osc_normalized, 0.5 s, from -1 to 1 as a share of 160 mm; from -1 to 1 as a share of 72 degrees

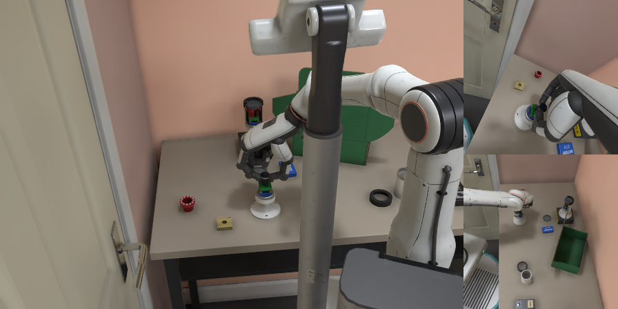R 327 374 102, -1 -1 -100, -12 99 -1, 6, tips 24 45 154, 25 83 158, 9 62 96, -14 57 86, -30 57 77. Base. Camera -612 58 854, 76 33 -56, 36 -93 -5

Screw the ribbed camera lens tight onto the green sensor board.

[0.001, -0.010, 0.005, 0.000, -0.007, -0.402, 1.00, 0.000, 0.000, 0.000, 0.000, 0.000, 0.000, 0.001, 0.007, -0.031, -0.006, 0.005, -0.029, -0.003, 0.006, -0.019, 0.000, 0.000, 0.000]
